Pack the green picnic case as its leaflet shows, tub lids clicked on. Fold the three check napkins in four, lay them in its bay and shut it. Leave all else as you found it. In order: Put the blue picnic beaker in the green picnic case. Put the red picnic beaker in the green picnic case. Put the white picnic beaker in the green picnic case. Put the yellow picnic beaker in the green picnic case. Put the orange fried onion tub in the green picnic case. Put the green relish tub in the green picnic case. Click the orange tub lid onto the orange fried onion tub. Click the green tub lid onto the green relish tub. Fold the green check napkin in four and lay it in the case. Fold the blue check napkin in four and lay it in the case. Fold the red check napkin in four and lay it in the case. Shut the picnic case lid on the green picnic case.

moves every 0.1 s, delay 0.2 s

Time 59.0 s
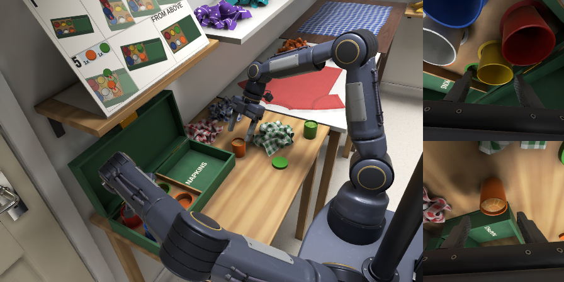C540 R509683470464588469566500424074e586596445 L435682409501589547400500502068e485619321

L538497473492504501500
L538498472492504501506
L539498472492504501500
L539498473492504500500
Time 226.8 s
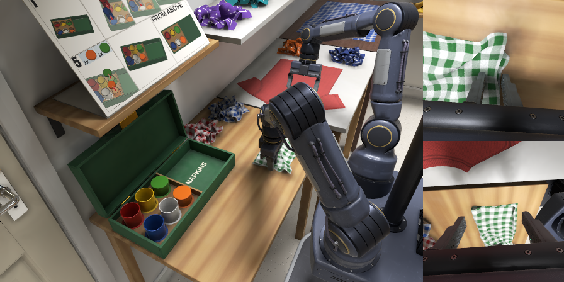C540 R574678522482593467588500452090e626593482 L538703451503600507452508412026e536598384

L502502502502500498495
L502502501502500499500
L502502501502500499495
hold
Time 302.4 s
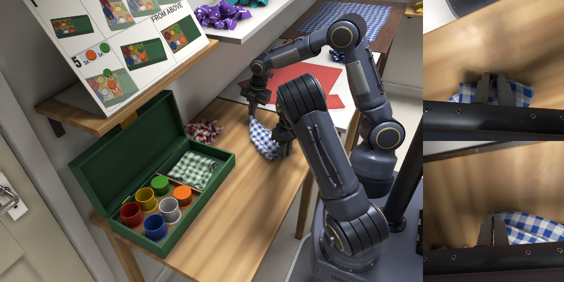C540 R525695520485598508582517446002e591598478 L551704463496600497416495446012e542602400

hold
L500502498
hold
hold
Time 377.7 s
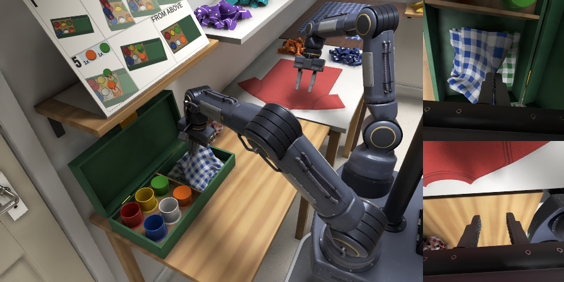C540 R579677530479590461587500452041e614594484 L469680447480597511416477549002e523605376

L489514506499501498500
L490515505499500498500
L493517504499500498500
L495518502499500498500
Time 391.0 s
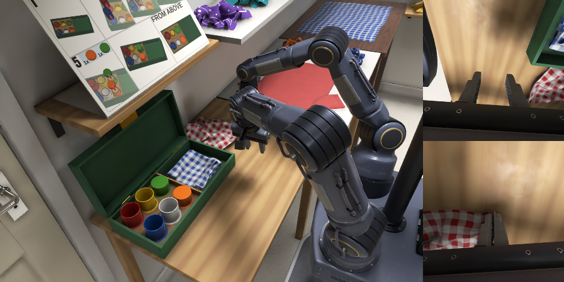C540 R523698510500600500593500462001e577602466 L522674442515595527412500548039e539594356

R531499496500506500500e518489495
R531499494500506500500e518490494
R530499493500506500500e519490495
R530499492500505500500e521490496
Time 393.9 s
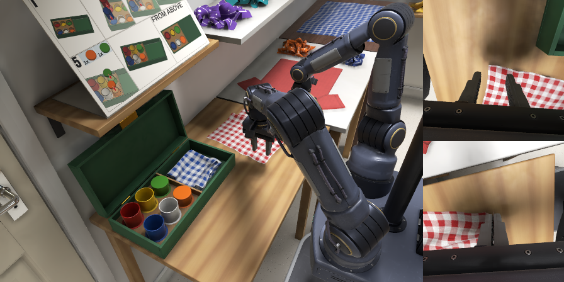C540 R569698501501600499578499437001e614588463 L529690454503600504417500555039e534599382

L503514502498500502500
L502509501
R500499499 L501504500
L500501499
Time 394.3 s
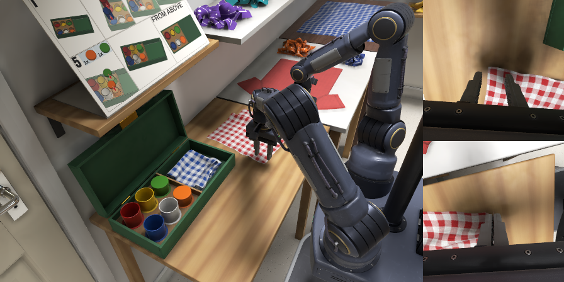C540 R569698501501600499578499437001e614588463 L530696456500600500417500556036e534601386

hold
hold
L502508501501502502496
L504515502502503504500
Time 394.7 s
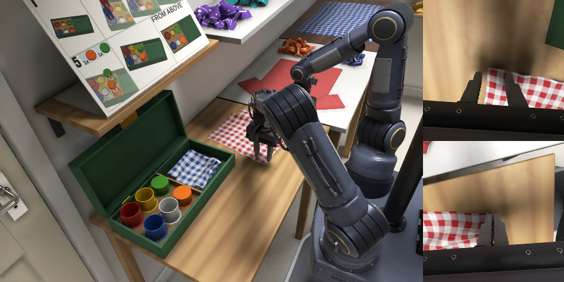C540 R569698501501600499578499437001e614588463 L530697456500600500417500556036e534601387

L504512502502503503500
L502504500
hold
hold
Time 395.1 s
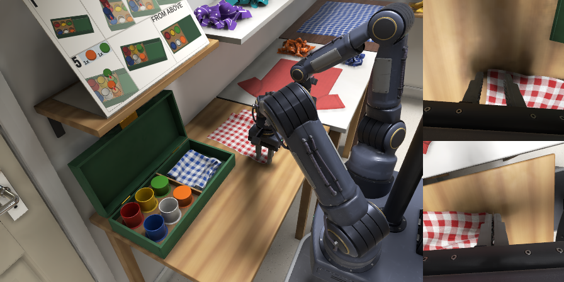C540 R569698501501600499578499437001e614588463 L531702457497600502419496558032e534601389

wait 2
L500500499
L500502499
L500504499
L501504499
L501504499
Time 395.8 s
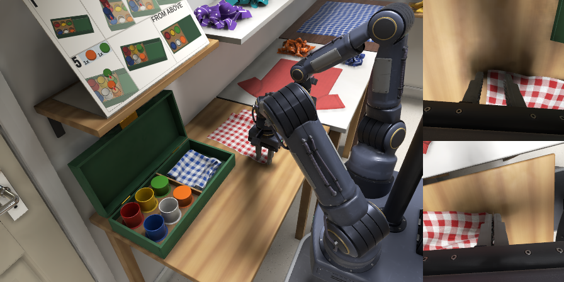C540 R569698501501600499578499437001e614588463 L531702457497600502419496558032e534602389

L500504499
L500503499
L500499499
hold
hold
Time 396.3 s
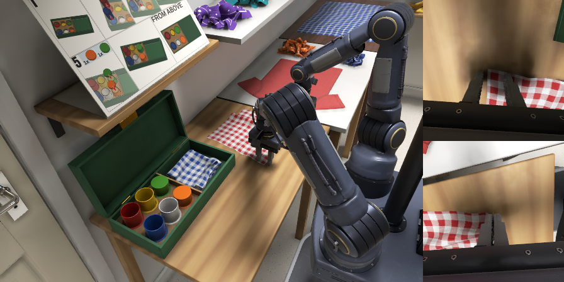C540 R569698501501600499578499437001e614588463 L531704457497600502419496558032e534602390

hold
hold
hold
L500500500
L500502500
L500503500
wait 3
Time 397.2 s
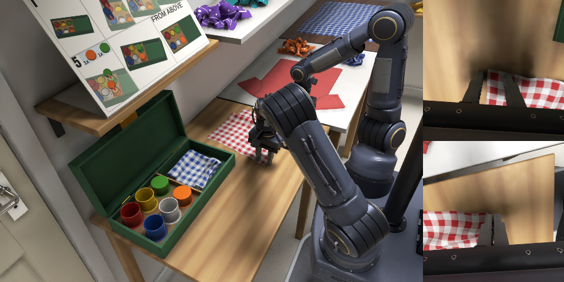C540 R569698501501600499578499437001e614588463 L531704457497600502419497558033e534602390

L500502500501500500496
hold
L500502500501500501493
hold
L499502500501500501494
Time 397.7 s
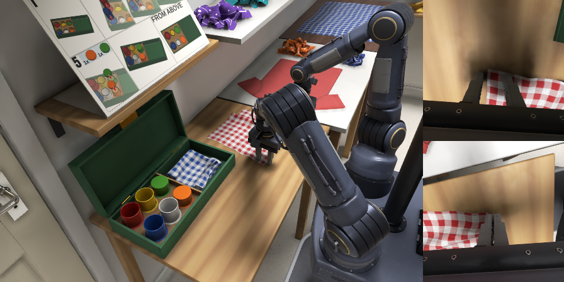C540 R569698501501600499578499437001e613588463 L531704457497600502419497558026e533602390

L498502501
L498502501501500501497
hold
L498501500501500502495
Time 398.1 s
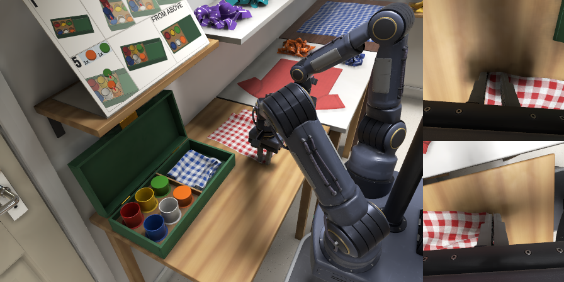C540 R569698501501600499578499437001e613588463 L531704457497600503419496558019e534602390

hold
L499502500501500501497
hold
L499502501501499501497
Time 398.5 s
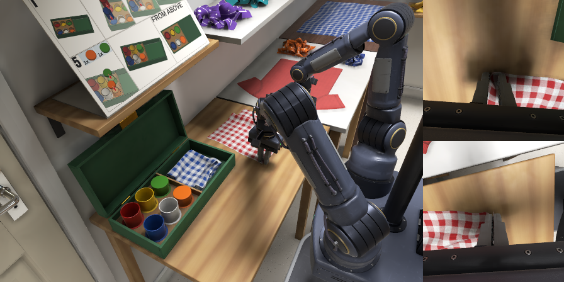C540 R569698501501600499578499437001e613588463 L530704457495600503419494558011e534602390

L498502501
hold
hold
hold
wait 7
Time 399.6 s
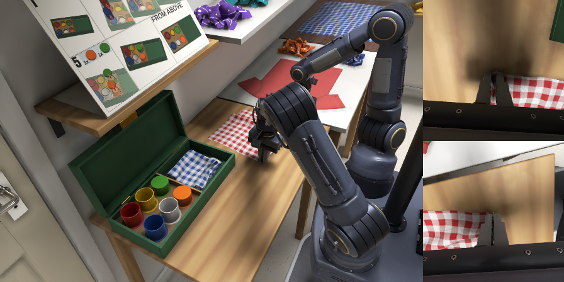C540 R569698501501600499578499437001e613588463 L530704458495600504419493558007e534602390

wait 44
L500499499
hold
L500499499500500500495
hold
hold
hold
hold
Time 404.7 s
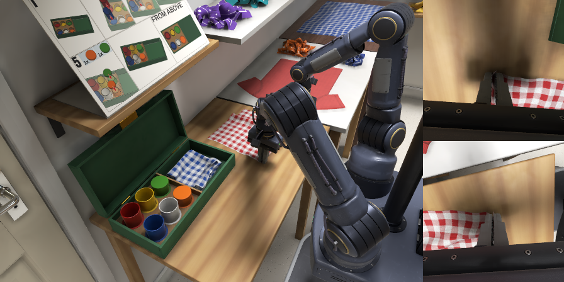C540 R569698501501600499578499437001e614588463 L530703457495600504419493558004e534602390

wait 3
R502499500500499500500 L504497497
R503499500500498500500 L508493494499499498500
R505498500501497501500 L513488490498499497500
R506498499501497501500 L516486488497498496500
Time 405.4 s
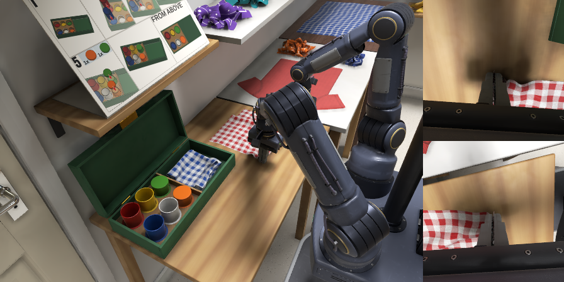C540 R569698502501600499579499438001e614588463 L531703457495600504419494558002e535601389

R509497498500496501500 L519487487498497497500
R512496496500495500500 L520490486498497499500
R514495495500495500500 L521493486499497500500
R514495494500496500500 L522495486500497500500
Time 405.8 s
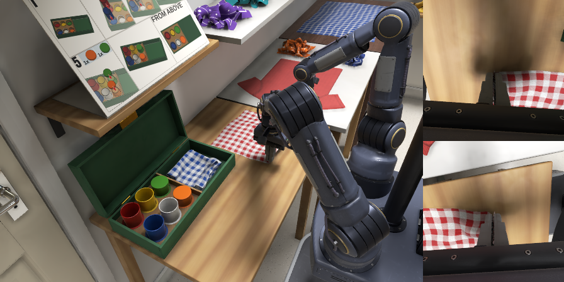C540 R572697502500600500581500442001e619588465 L537698453499600501417499555002e536599386

R514495493500496500500e547511528 L521495487500496499500
R514495493500495499500 L520495488
R514494494500496499500 L520493488499497500500
R515490495501497500500 L519490488
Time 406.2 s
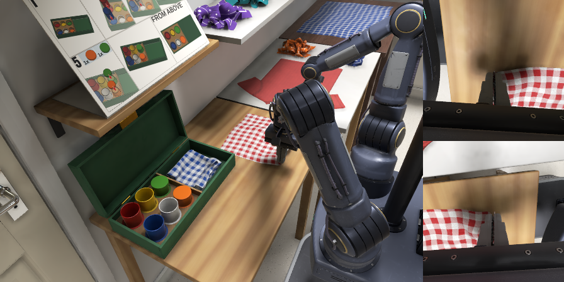C540 R577695500500600500585500447001e634590472 L545696448499600501414499551002e541596382

R515485493 L517485488500498500500
R515482492 L515483489
R514480492 L514481491
R513479493 L513479492
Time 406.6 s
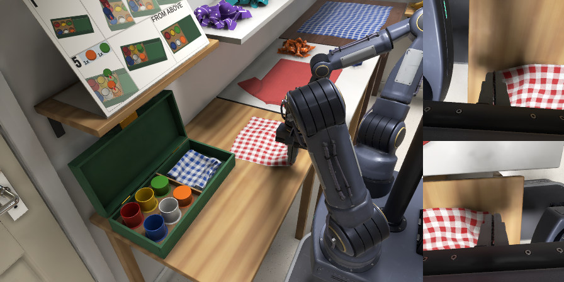C540 R584691497500600500587500452001e657604489 L554691444499600500412499548002e545592376

R511477494 L510477493
R508477495e514513504 L507477494
R505478496 L505478496
R503480497 L503480497
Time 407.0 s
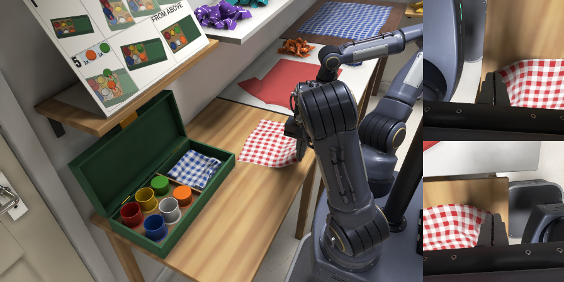C540 R588683495500600500587501452001e665609491 L559683441499600500412499548002e548591371

R502484498 L502484498
R501488498 L501488498
R501493499
L500497499
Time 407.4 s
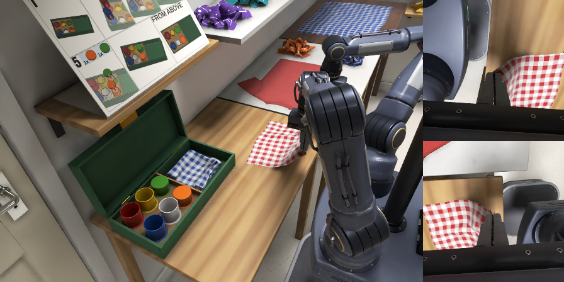C540 R590675494500600500587500452001e668612491 L560675441500600500412499548002e549590367

hold
hold
L500500498
R498500500 L498501499
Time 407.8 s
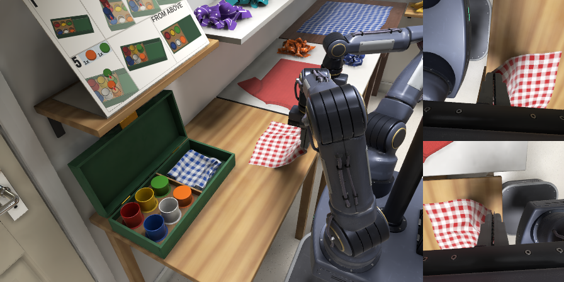C540 R590673494500600500587500452001e668612491 L560673441500600500413499548002e550590367

R493500502500499499500 L494501501
R488501504 L489502504499499499500
R483502506499499498500 L484502506499499498500
R480503507 L481503508499499497500
R478502508499499498500 L481503508499499498500
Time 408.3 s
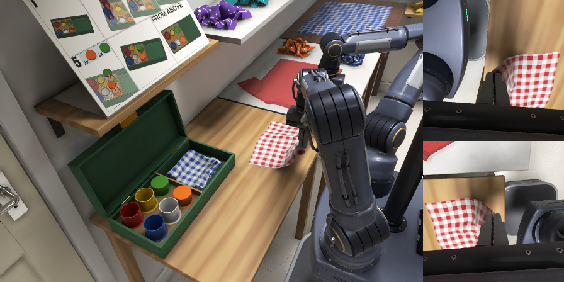C540 R587674495501600500588499452001e665609491 L558674441500600500412500548002e549591368

R479503508499499498500 L481504508498499498500
R480505508498499498500 L482505507498499498500
R480506507498499498500 L482506508499499497500
R481506508498499497500 L483507507498499497500
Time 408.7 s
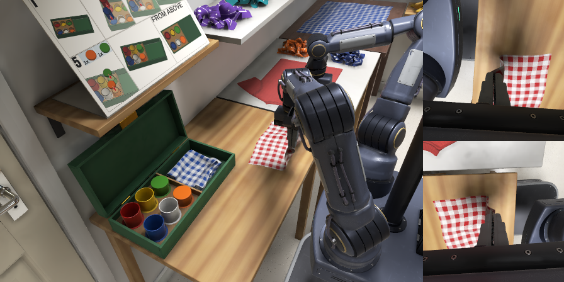C540 R579675498504600498588495454001e651599485 L550675445504600498412504547002e545592372

R481507508499499497500e432478455 L483508507498499496500
R481509509499500497500e432488464 L483509507498499496500
R481510509498499497500 L484510507498499496500
R483510508497499496500 L486510507498499497500
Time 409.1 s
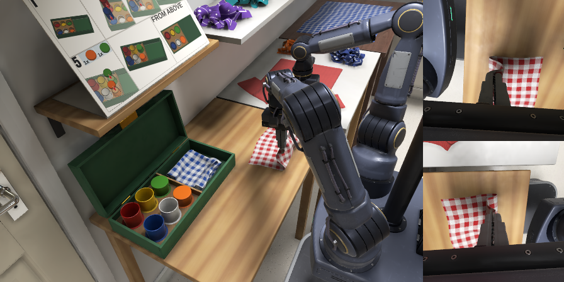C540 R569679502509599495589489455001e621588465 L542679448510599495412511545002e539595378

R484510508497499496500 L485510507498499497500
R484511507498499496500 L484512507497499496500
R484513507498499496500 L485513507497499495500
R485514507497499495500 L487514507497500495500
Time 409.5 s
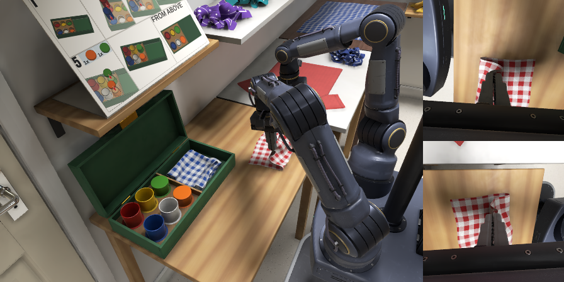C540 R563683505515599492588483456001e606589463 L536683451514599492412516544002e536598382

R487514507496500495500 L488513506497500495500
R489512506497500496500 L489512505497499496500
R491510505498500497500 L491510504498499497500
R493507503499500498500 L494507503499500498500
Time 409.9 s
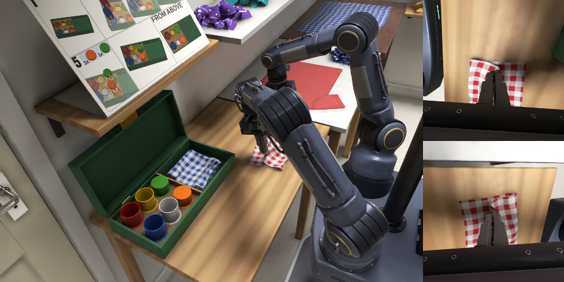C540 R556688508522597488587475458001e591594465 L530689454521597488413525543002e530604389

R496504502499500498500 L496504502499500498500
hold
hold
hold
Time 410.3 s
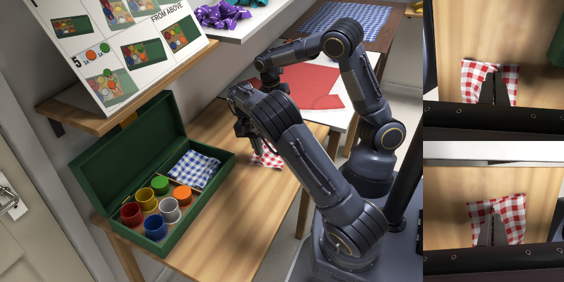C540 R553692510525596486586471459001e584598467 L527692455525596486414529541002e527607392

R505495497501500501500 L505496497501500501500
R509491495502500503500e513491492 L510492494502500502500
R515486492503500504500 L515487491502500504500
R518484489503500504500 L518484490502500505500
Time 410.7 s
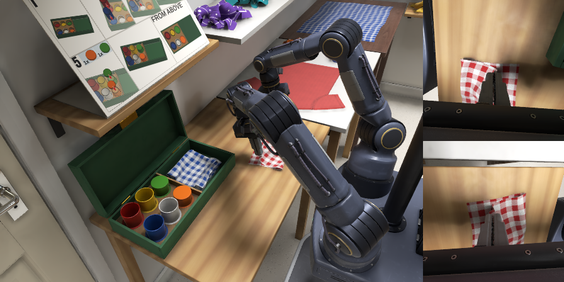C540 R553692510525596486586471459001e585598466 L527692455525596486414529541002e527607392

R519483489503500504500 L519483490503500505500
R519483489503499504500 L519483489503500504500
R520483489503500505500 L520483489503500504500
R521484489503500505500 L520484489503500505500
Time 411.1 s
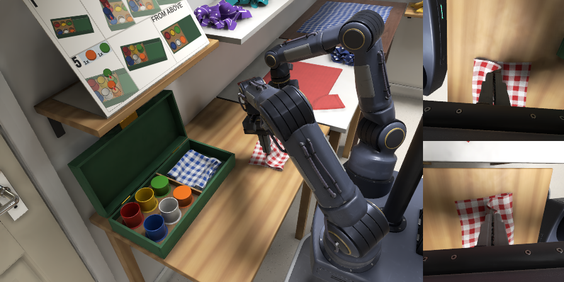C540 R560686506519598490588478458001e597591463 L534686452519598489412522542002e533601386

R521484489503500505500 L521484489503500505500
R521485488502500504500 L521485488503500505500
R521488488502500504500 L520488489502500504500
R520492489502500503500 L519491490502500504500
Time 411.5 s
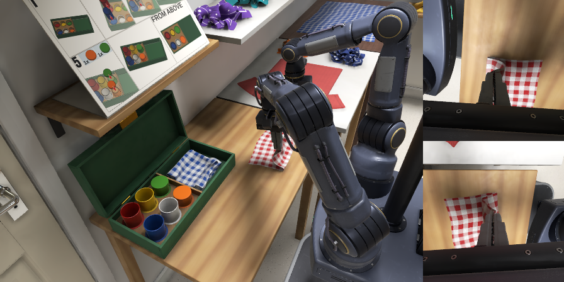C540 R568679502511599494589487457001e620588465 L542679448512599494411514543002e539595378

R513502493 L514501493
R506514497 L506513497500500500500
R497517500499500498500 L495519500499500497500
R490514504499500497500e442475452 L489517504498500497500
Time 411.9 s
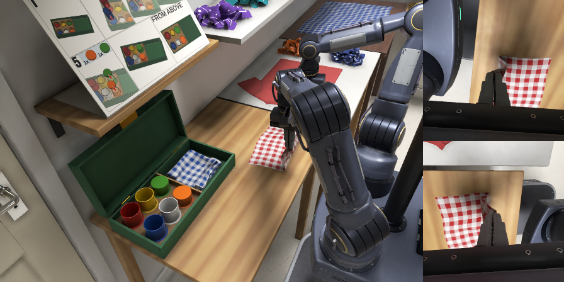C540 R576676499506600496590492457001e645596483 L550676445506600496410507543002e544592372

R485511507499500497500 L486514506498500497500
R484516509498500496500 L485514508498500496500
R482516509497500496500 L483515509498500495500
R481516509497500496500 L481516509498500495500
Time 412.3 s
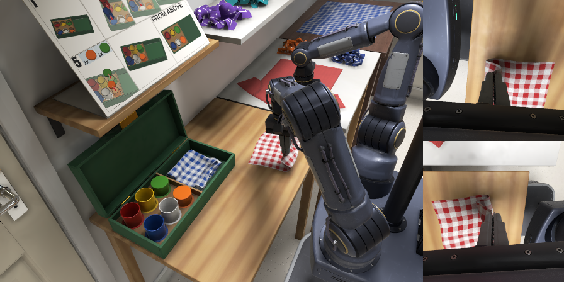C540 R573683500511599495589488457001e626588467 L546684446510599494411512543002e541595378

R481516509497500496500 L481516509497500495500
R482515510497500495500 L481515509497500495500
R482514510497500495500 L482514509497500495500
R482512509497500495500 L483513509497500496500
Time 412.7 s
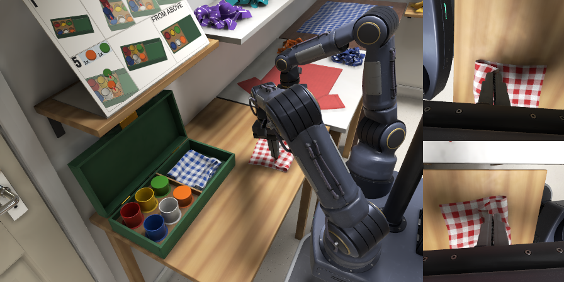C540 R565690504518598491588480458001e602590463 L539690450518598490412520543002e534600384

R485510507497500496500 L485511508497500496500
R489508505498500497500e475513504 L488508506498500497500
R492506504499500498500 L492505503499500498500
L497502501500500499500
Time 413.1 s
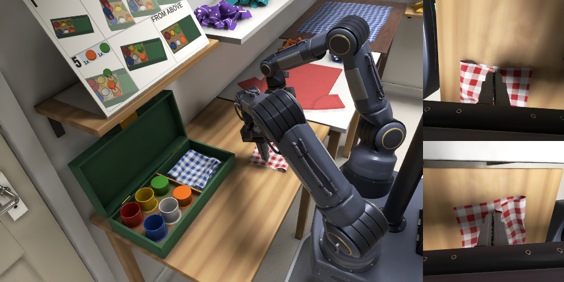C540 R557696508525596486587472459001e586597466 L531696453525596486414528542002e528606391

hold
hold
hold
R499500500 L499500500
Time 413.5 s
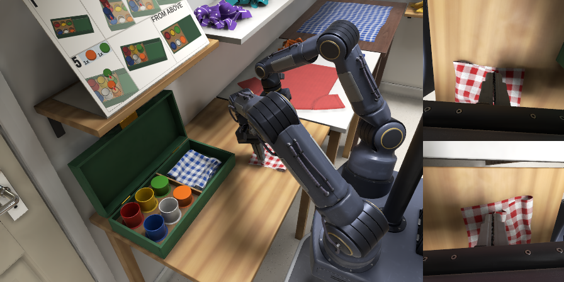C540 R555697509527595485586470459001e582599467 L529698454527595485414531541002e526609393

R497501501500500499500 L496501501499500499500
R494502503499500498500 L494502502
R493503504 L493503503499500498500
R492504504499500499500 L492504504
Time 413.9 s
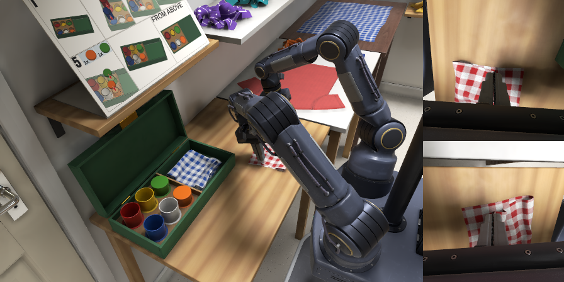C540 R554698509527595485586469459001e581600467 L528698455527595485414531541002e525609393

R493503503499500499500 L493503503499499499500
R494502502 L494502502499499499500
R496501501500500499500 L496501501
hold
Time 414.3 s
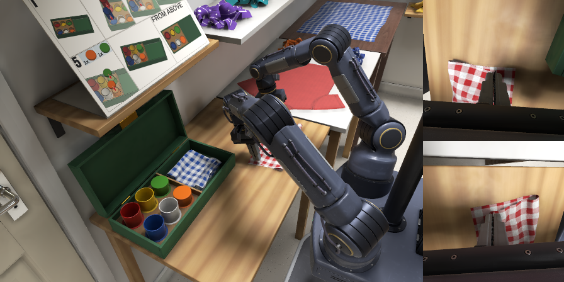C540 R551699511529594484585466460001e576603469 L525699456529594484415533540002e523612396

hold
R501499500
hold
hold
hold
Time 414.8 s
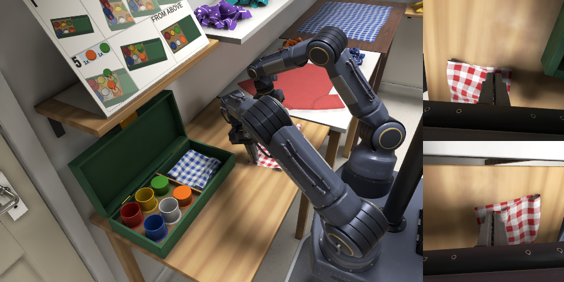C540 R550700511530594484585466460001e576604469 L524700457530594484415534540002e523613396

R500499499500500500520 L500500499500500500520
hold
hold
hold
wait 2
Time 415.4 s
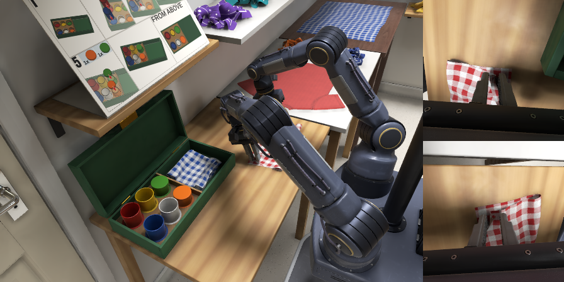C540 R550700511530594484585466460021e576604469 L523700457530594484415534540021e523613396

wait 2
R496500502 L497499503
R491499505500500500503 L492498506500501500503
R488494508501500502500 L488494509501501501500
R488488510502501504508 L488488509502500503507
R492481508503501506500 L492481507503500506500
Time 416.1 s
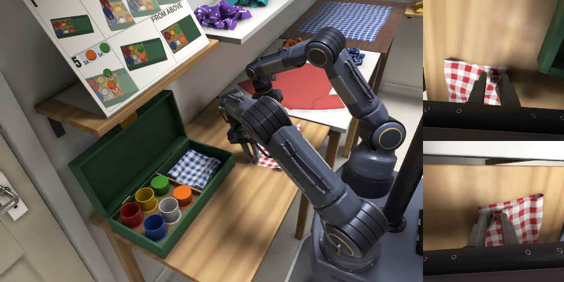C540 R548700512530594484585466460021e574605470 L522700458530594484415534541022e522614397

R498479506503500507503 L495478504504500507503
R507480504502500508500e519486497 L501480500505497507500
R513483503499502508500 L506484498505495505500
R518486502497502509500 L509487496505493505500
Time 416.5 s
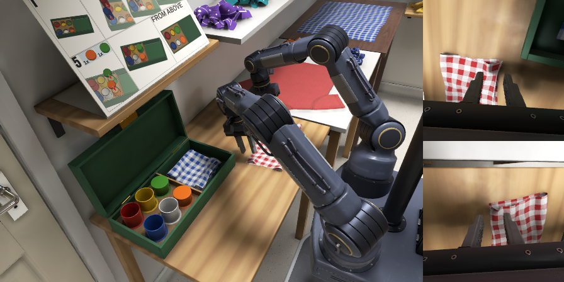C540 R544692516522597487587475458031e580601470 L518692461522597488413525542032e525610395

R519489503497502509503 L509489496505493504505
R520489502497502508500 L510489495506493504500
R520489502497502508500 L510490495506493504500
R521489502496502508500 L510490494505493504500
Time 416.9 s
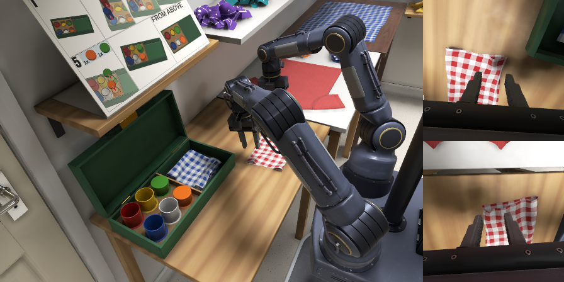C540 R551688517511598483589483457034e589597472 L521688460517598495408517535037e529605390

R521489503496502508504 L510490494505493504505
R520488503496502508500 L510489494505493504500
R520488502497502509500 L510489495505493504500
R518489502497502508500 L509490495505493504500
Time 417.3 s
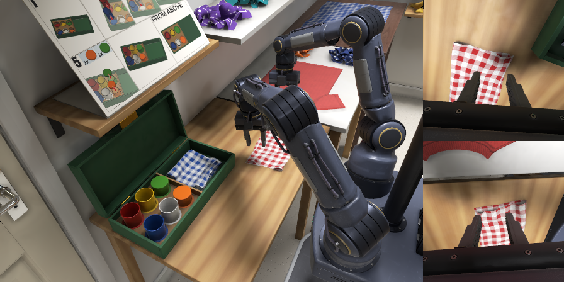C540 R559683519499597477589491455038e601593475 L525684458511599504404509527042e534600383

R516491502497502506500 L508492495504494503500
R512493501498501504500 L506494496503496502500
R508495500499501503500 L504495498502498502503
R504497500499501502500 L502497499501499501500
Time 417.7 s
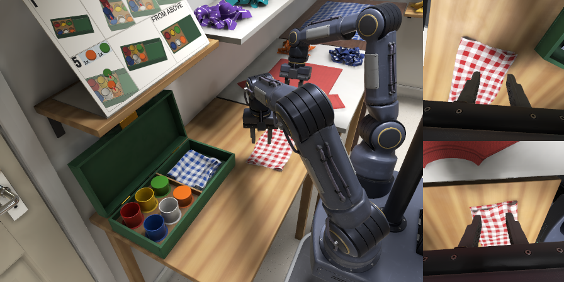C540 R566679521487595473588498453038e612591476 L529680457504599512402502518042e539595377

hold
hold
hold
L501499498
